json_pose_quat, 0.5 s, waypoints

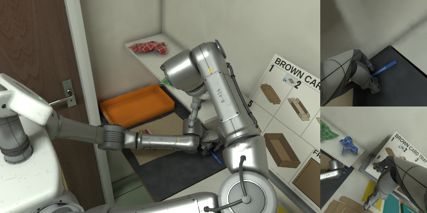R 566 -94 498, 0 0 -100, 100 0 0, 104, tips 9 -10 133, 25 112 135, 7 113 135, -11 113 131. L 805 113 3, 3 0 -100, -100 1 -3, 10, tips 17 -32 122, 18 -70 123, 7 -47 80, -11 -44 71. Base. Camera 96 -624 1108, 39 67 -64, 86 -51 -1
{"right": {"position": [0.566, -0.094, 0.498], "rotation": [0.001, -0.707, -0.707, 0.001], "gripper": 0.104, "thumb": [0.009, -0.010, 0.133], "index": [0.025, 0.112, 0.135], "middle": [0.007, 0.113, 0.135], "ring": [-0.011, 0.113, 0.131]}, "left": {"position": [0.805, 0.113, 0.003], "rotation": [0.012, -0.704, 0.710, -0.010], "gripper": 0.010, "thumb": [0.017, -0.032, 0.122], "index": [0.018, -0.070, 0.123], "middle": [0.007, -0.047, 0.080], "ring": [-0.011, -0.044, 0.071]}, "base": [0.000, 0.000, 0.000]}

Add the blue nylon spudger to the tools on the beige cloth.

{"right": {"position": [0.566, -0.093, 0.498]}, "left": {"position": [0.805, 0.114, 0.002], "gripper": 0.004, "thumb": [0.017, -0.036, 0.121], "index": [0.018, -0.066, 0.122], "middle": [0.007, -0.047, 0.077], "ring": [-0.011, -0.044, 0.068]}}
